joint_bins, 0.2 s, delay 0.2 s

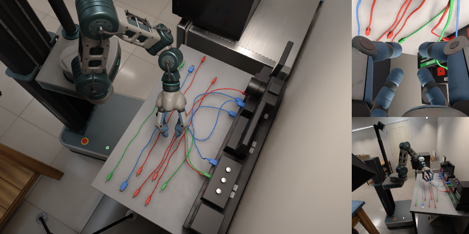R joints 37 -70 12 132 52 36 29, 501 -169 141, 20 -64 -74, 83 -30 48, 41, tips 0 -30 157, 30 0 158, 0 30 157, -29 0 157. Torso joints 564. Base. Camera 588 -470 1035, -9 37 -93, 96 27 2

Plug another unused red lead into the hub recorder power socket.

141 140 129 128 117 129 137 64 128 128 128 128 128 128 128 128 128 128 128 128 128 128 128 128
